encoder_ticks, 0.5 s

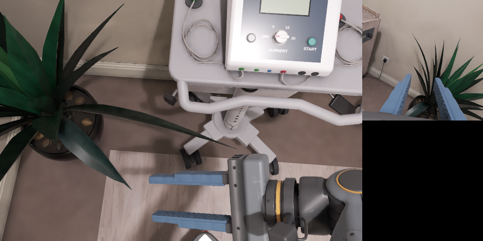R joints 69 0 130 61 88 23, 413 -205 1053, 71 58 -40, 70 -61 36, 48. Torso joints 503. Camera 356 -192 1582, 22 -22 -95, -71 -70 0
2833,2050,3529,2738,3046,2311,48,503

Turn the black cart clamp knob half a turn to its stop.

2741,1937,3593,2746,2755,2383,48,503
